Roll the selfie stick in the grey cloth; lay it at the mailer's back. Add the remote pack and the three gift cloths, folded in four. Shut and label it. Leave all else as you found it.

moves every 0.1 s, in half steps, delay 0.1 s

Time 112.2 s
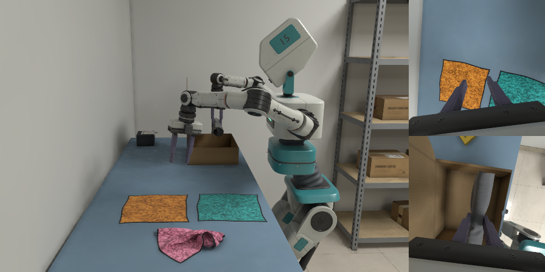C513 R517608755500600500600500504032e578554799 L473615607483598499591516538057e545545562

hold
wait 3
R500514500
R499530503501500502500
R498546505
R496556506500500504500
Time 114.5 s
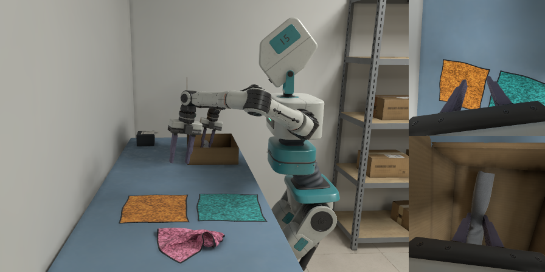C513 R499643756476597499597524503032e575566800 L473615607483598499591516538057e545545562

R470512498500500511500
R472510500500500511500
R474508499500500511500
R476508498500500511500
R476508498499500509500
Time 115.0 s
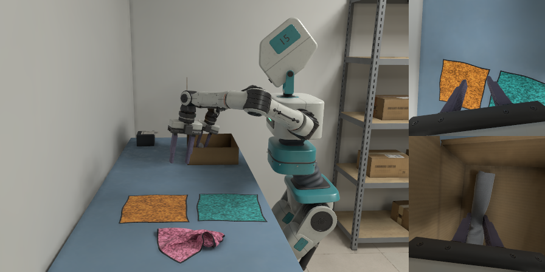C513 R491646756466594499594534504032e573567800 L474615607483598499591516538057e545545562

R478508499500500506500
R481506501500500504500
R485504499500500504500
R491502499500500504500
R496500500
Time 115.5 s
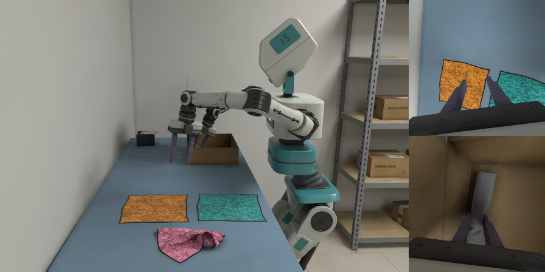C513 R486648756461592498592539503032e571568799 L473615607483598499591516538057e545545562

hold
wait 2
R500500500500500500510
R500498500500500500513
R500496500
hold
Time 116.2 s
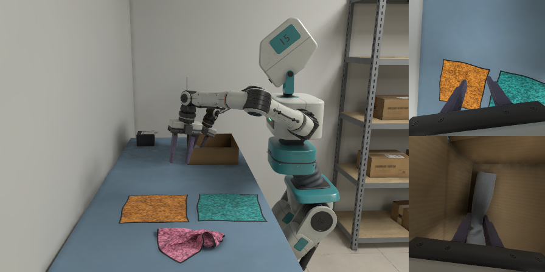C513 R485648756461592498592539503038e571568799 L473615607483598499591516538057e545545562

hold
hold
R500500500
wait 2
R502490499
R506480500
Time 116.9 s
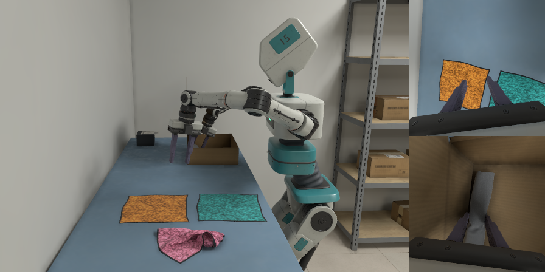C513 R485648756461592498592539503045e572567799 L474615607483598499591516538057e545545562

R513468501
R520458501502500499503
R524450502501498497500
R529446504502494495508
R542436515503490490500
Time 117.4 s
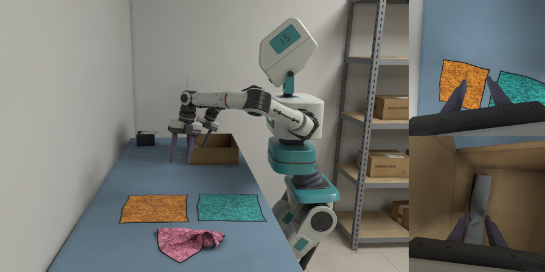C513 R490636756462592498592538505053e578567801 L474615607483598499591516538057e545545562

R552430526506486487505e535490508
R552434536507484485500
R544446544507482485506
R524470555508482488500
R506490564511482494506
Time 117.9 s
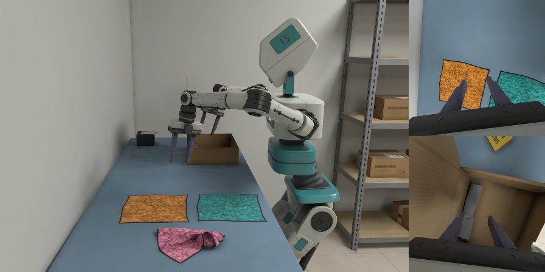C513 R503620765473596499594527521064e586566803 L474615607483598499591516538057e545545562

R497500578511480496500
R493502592514480497506
R491500602514480497500
R490500606514480497506
R487500605512480498500
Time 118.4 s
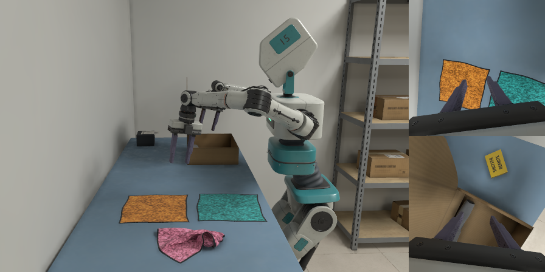C513 R502619790476597505589520541082e589570804 L474615607482598499591516538057e545545562

R487500603513480500504
R487504592514480497500
R487510581513480495503
R481522575513480495500e481484494
R478534572513482495503
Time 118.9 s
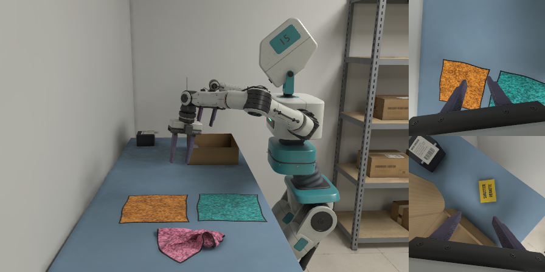C513 R498621815478597511580512559089e586568804 L474615607482598499591516538057e545545562

R474544569513482495500
R476552562512480493500
R477546547509484497500
R482532532508490497500
R491516516504494499500
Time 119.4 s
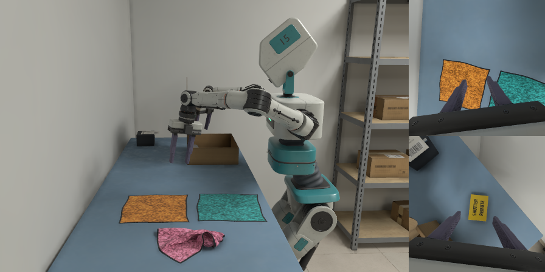C513 R492633832481597516569501572092e577567801 L473615607482598499591516538057e545545562

hold
hold
hold
R496516501
R493532505
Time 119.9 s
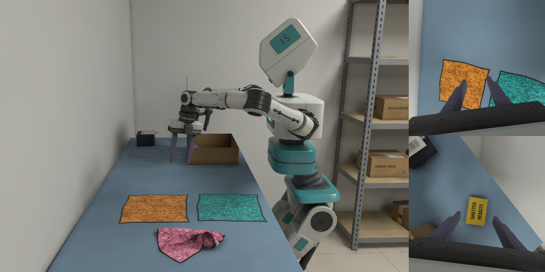C513 R491634833481597517568500574092e576567801 L474615607483598499591516538057e545545562

R490544508
R491550510
R493546509
R492536507501500502497
R493528505501500502497
